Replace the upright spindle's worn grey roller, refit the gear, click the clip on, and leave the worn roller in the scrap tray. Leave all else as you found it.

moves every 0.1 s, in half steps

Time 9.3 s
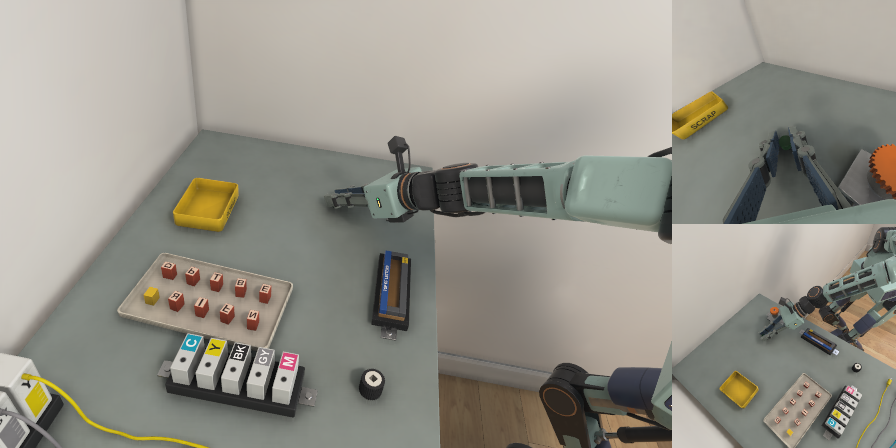C539 R513634437441556558570500572019e587548329

hold
hold
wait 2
R498500501500500500523
hold
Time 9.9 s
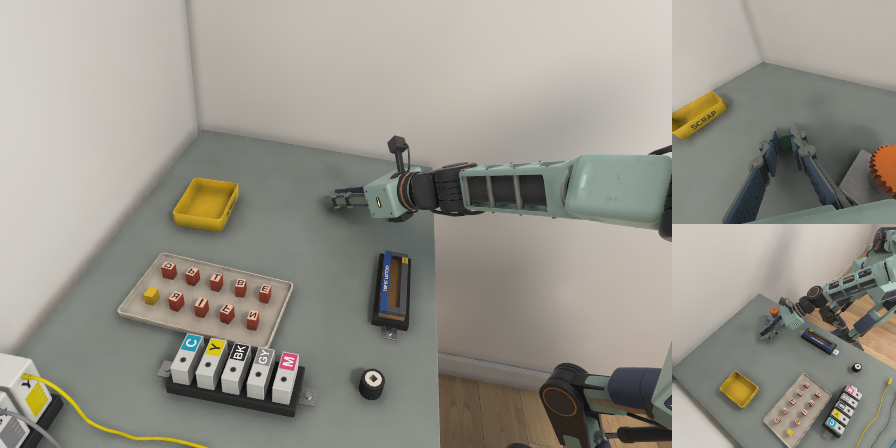C539 R513634437441556558570500572025e587548330

hold
hold
hold
R501492502
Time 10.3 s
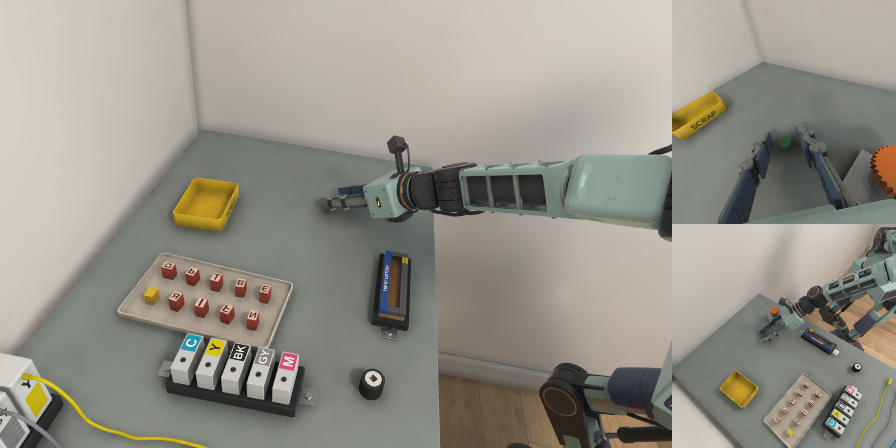C539 R513634437441556558570500572042e587548330

R503478501e506492494
R513454500500498500500e517470495
R527430500500494500520e533438504
R552426505500492500500
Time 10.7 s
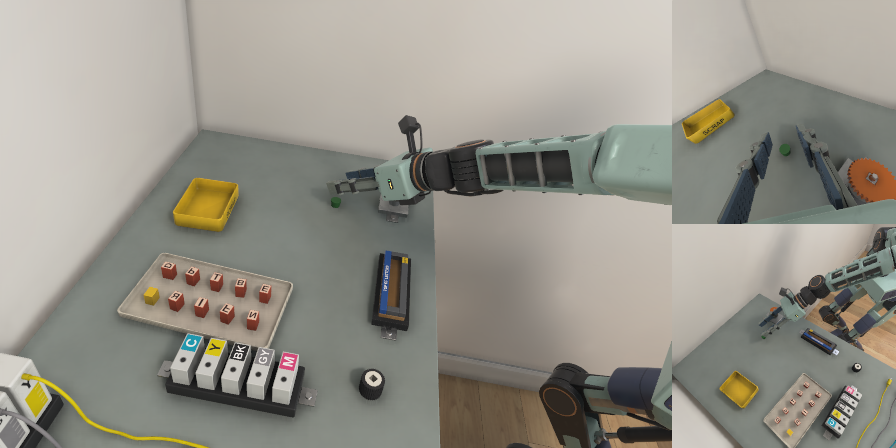C539 R517622438439556556568500574049e591540330

R578442507499488498500
R592464507499484498500
R597480507500484500500
R583500505500486500500
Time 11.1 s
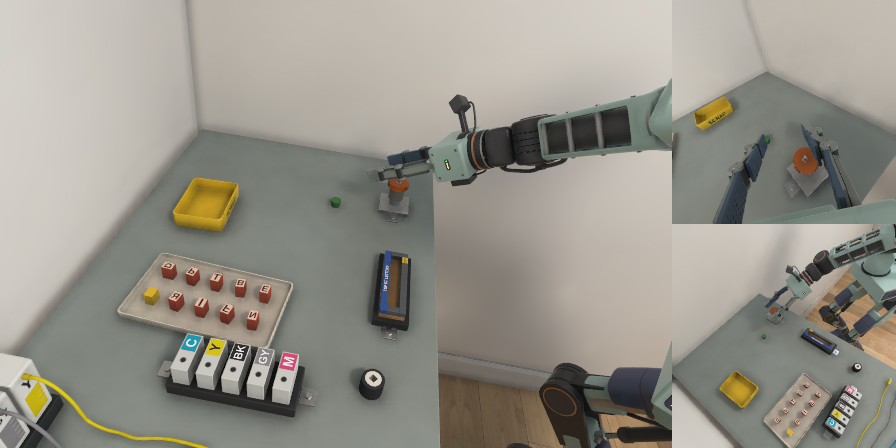C539 R537615439433556549559500581062e598528332

R560516504499490498500
R535526504499494498500
R513526502
R502520499
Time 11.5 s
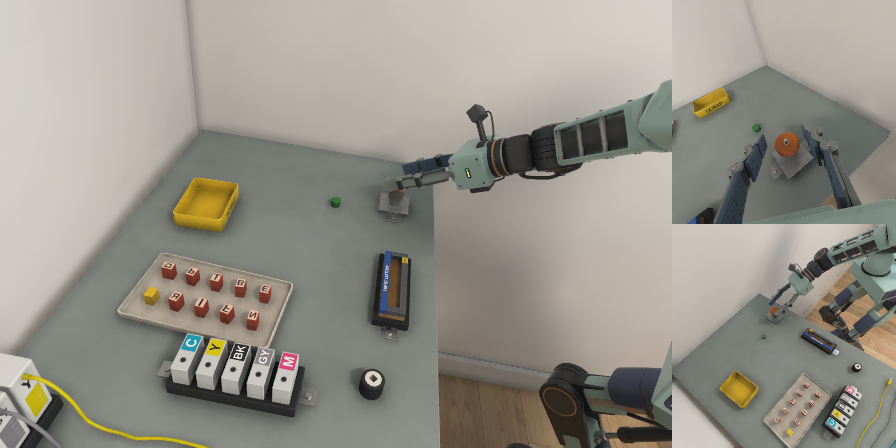C539 R543620440432557546556500583062e596529335

hold
hold
R500500500500500500460
R500500500500500500460
R501500502500500500460
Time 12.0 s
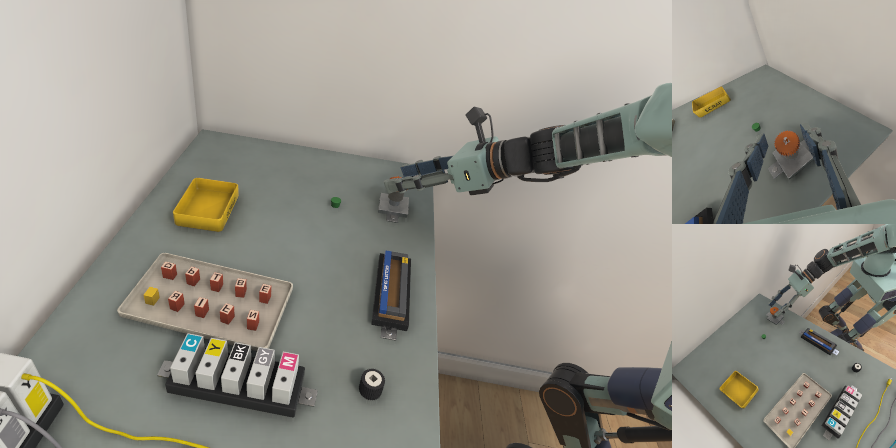C539 R543621439432557546556500583054e596530335

R501500502500500500460
R500500500500500500460
R499500498500500500490
R499500498500500500490
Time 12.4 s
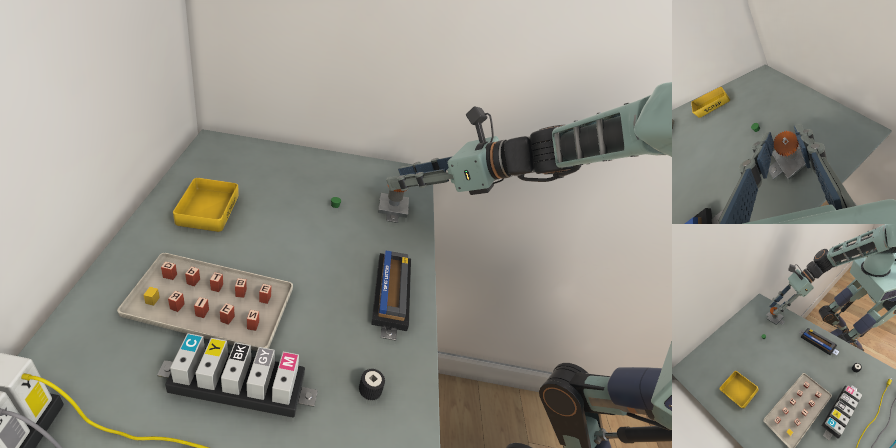C539 R543621440432557546556500583038e596530335

R499500498500500500490
hold
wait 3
R500492500
R500484500
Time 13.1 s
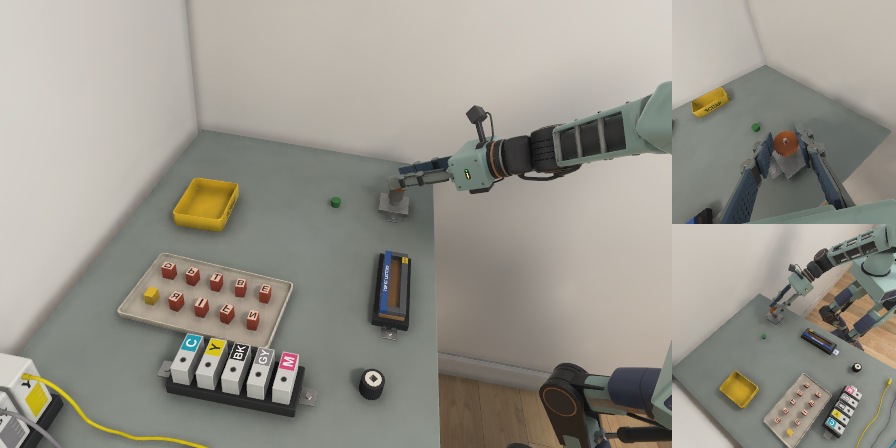C539 R543620440432557546556500583038e596530335

R501472502e516480499
R499466498e523476495
R491466490e526476488
R474476479
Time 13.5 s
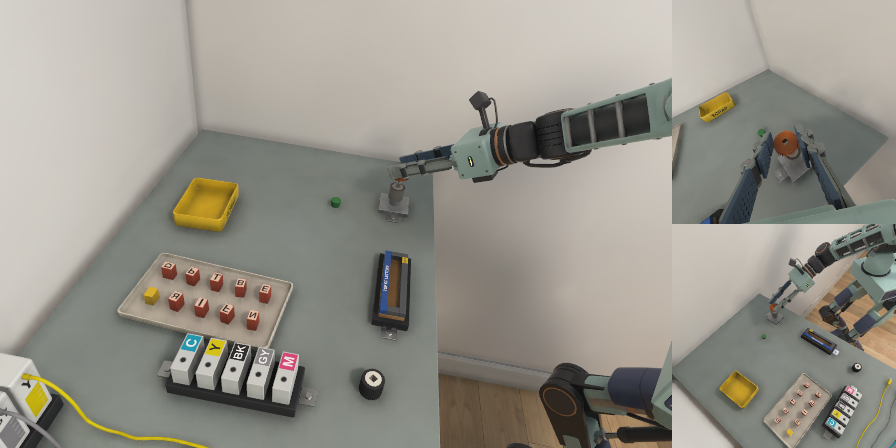C539 R541613438432557546556500583038e601525334

R454494462
R440512448
R433526441
R436538444e482544457
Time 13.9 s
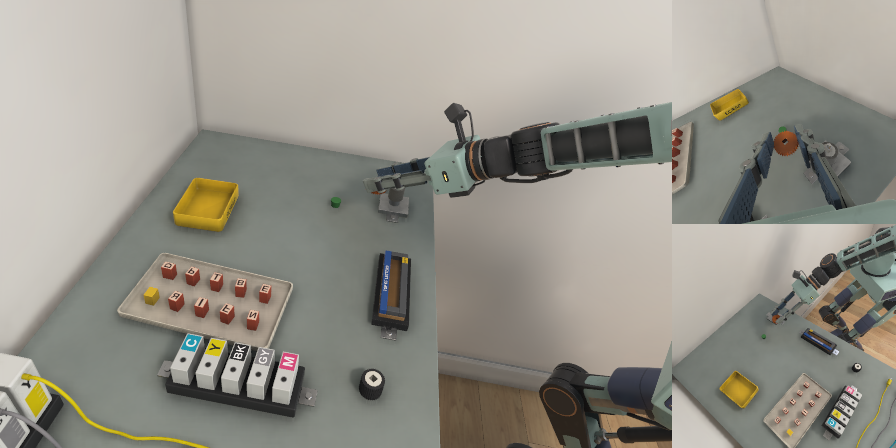C539 R530615429432557546556500583038e602527326

R445552452e473556460
R457562463e469564468
R476560478e470560478
R488550489e475550487
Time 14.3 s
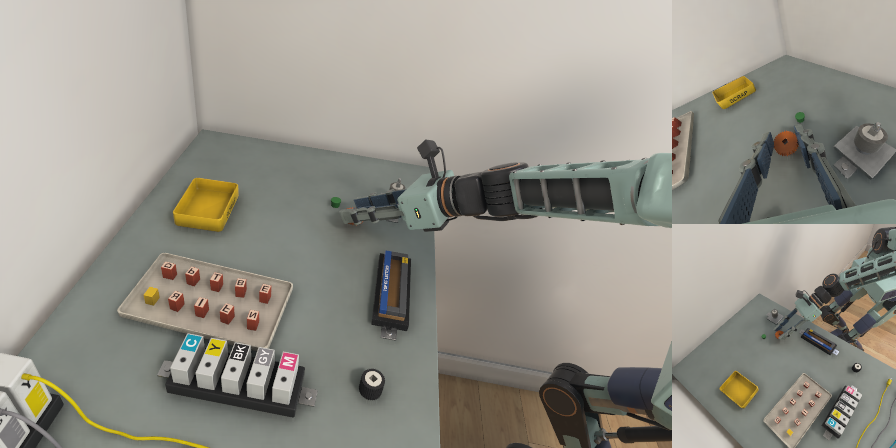C539 R521629420432557547556499583038e596540319

R497536497e482534495
R499524498e489522499
R500512500e494512500
R500506500e496506501
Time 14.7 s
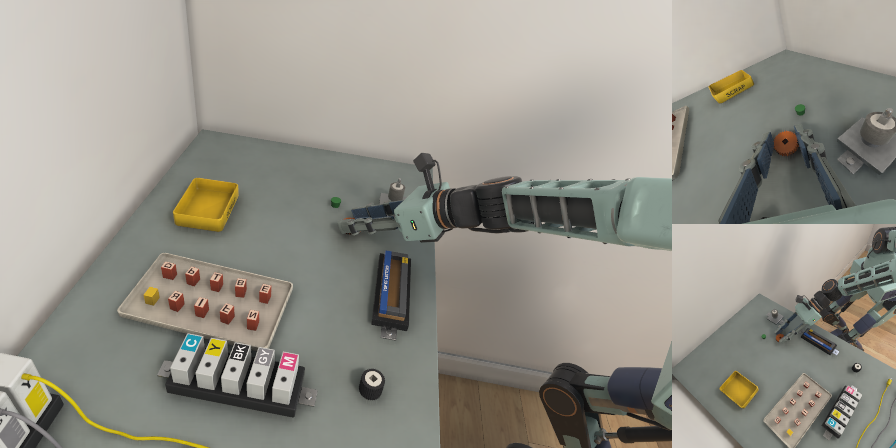C539 R521634420432557546556500583038e593546318

Re498504501
R500502500
hold
hold
R500500500500500500520
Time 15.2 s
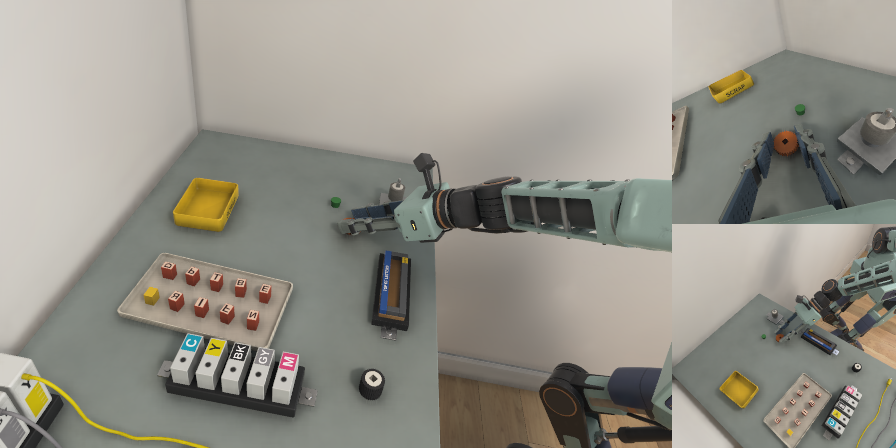C539 R521634420432557546556500583038e593546318

hold
hold
R500496500
R501486502
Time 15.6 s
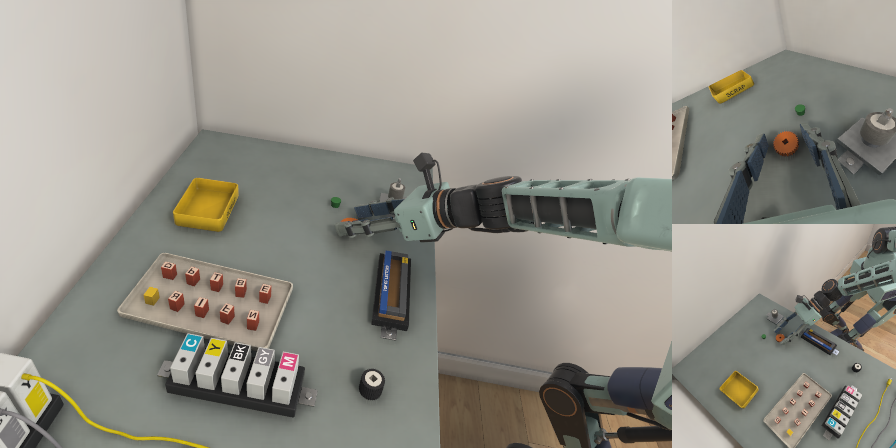C539 R521634420432557546556500583058e593546318

R503474503
R511454507
R520436517500500500494
R537434532501500502500
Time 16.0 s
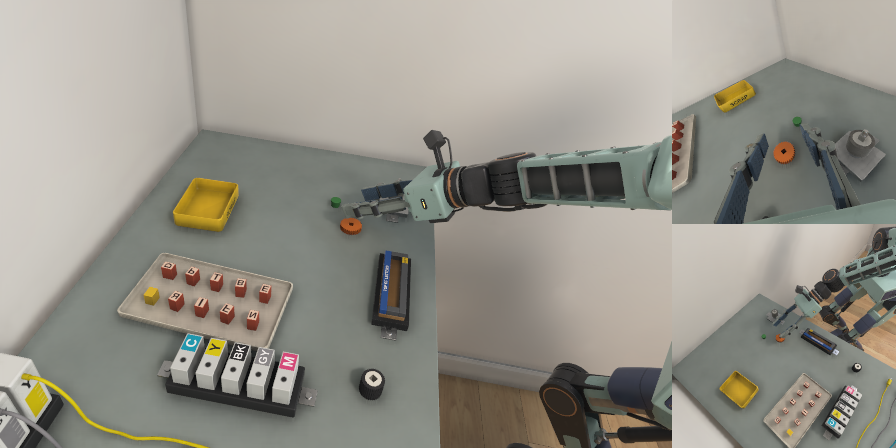C539 R524622423432556546556500583055e597536320

R552442546501500504500
R564458556503500503500e507476529
R567476559503500503500
R560500552503500503500
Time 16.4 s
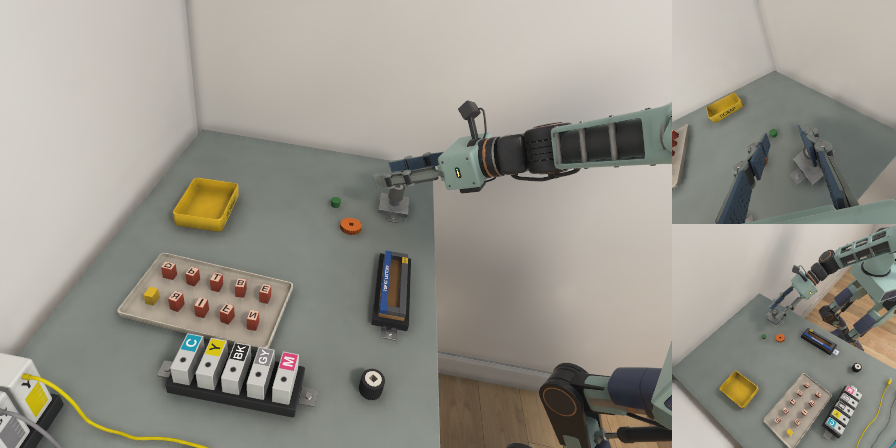C539 R537614435430554547556500583052e600529327

R549520543503500503500
R530538528
R515544514501500502500
R505536503e472538505
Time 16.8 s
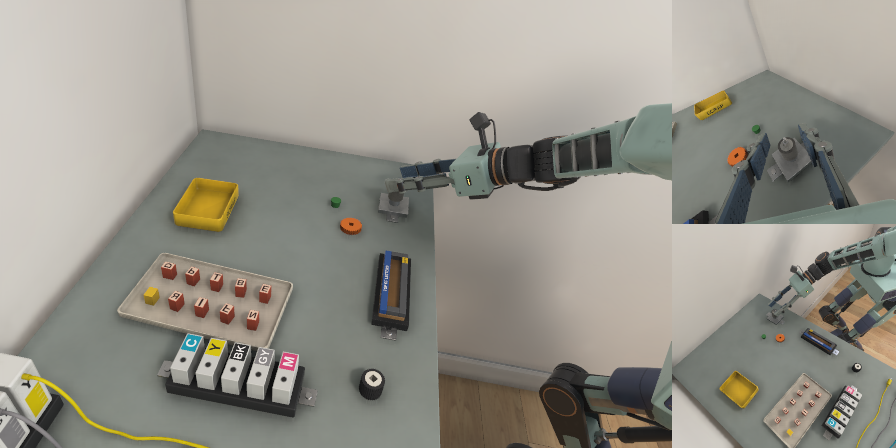C539 R543622440429552548556500583052e592536333

R502526499
R500512500
hold
hold
R499500498500500500460
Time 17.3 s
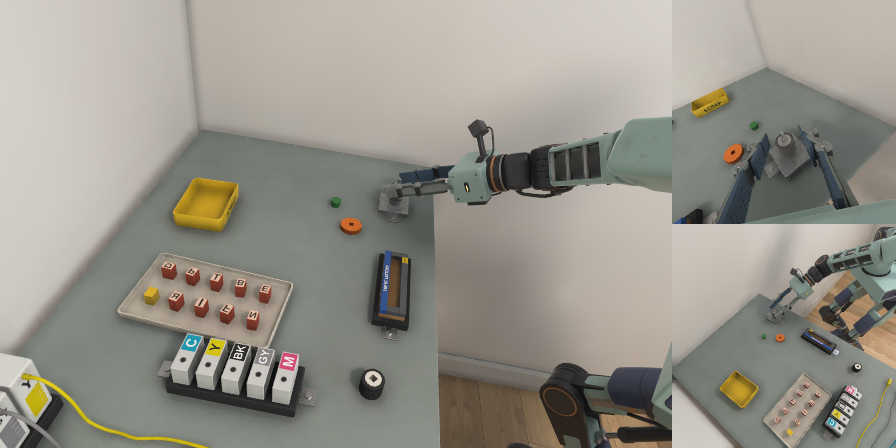C539 R543625440429552548556500583052e590539333

R500500500500500500460
R500500500500500500460
R500500500500500500460
R500500500500500500466
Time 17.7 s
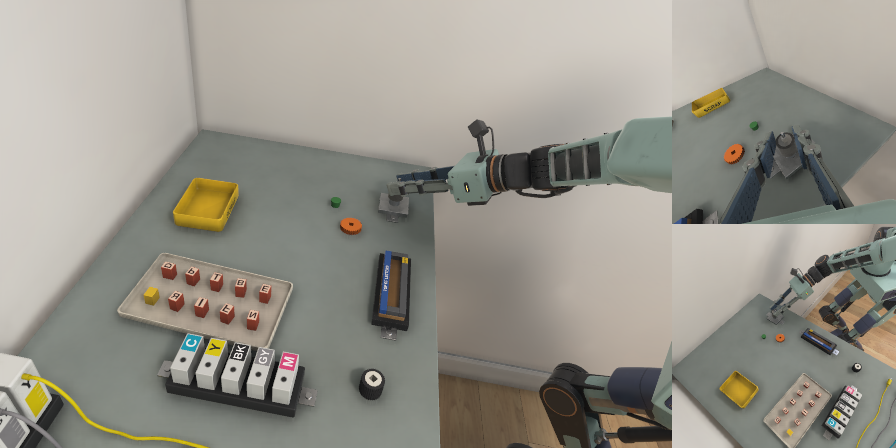C539 R543625440429552548556500583031e590539333

hold
hold
hold
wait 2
R500482500
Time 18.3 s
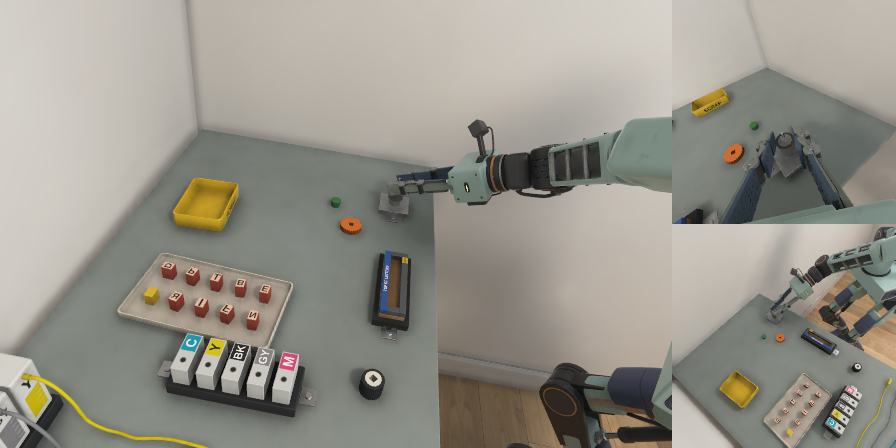C539 R543624440429552548556500583030e590539333

R500460500
R502440499
R498432501e544446494
R480442498500498500500e538458494
